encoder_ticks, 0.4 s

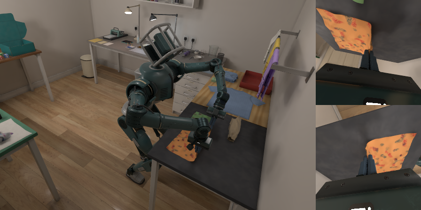R joints 119 58 -122 98 -66 74 123, 467 -282 858, 0 22 -98, -100 0 0, 2. L joints 107 23 -114 94 133 -39 138, 468 -50 854, -2 -64 -77, 100 -1 -1, 2. Torso joints 248. Base. Camera 579 -985 1592, -38 73 -57, 86 50 6
3403,2705,660,3167,1302,2891,3450,2,3264,2314,747,3117,3557,1610,3615,2,248,0,0,2048

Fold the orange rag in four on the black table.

3353,2645,640,3080,1319,2843,3402,0,3198,2286,763,3019,3559,1585,3553,0,248,0,0,2048
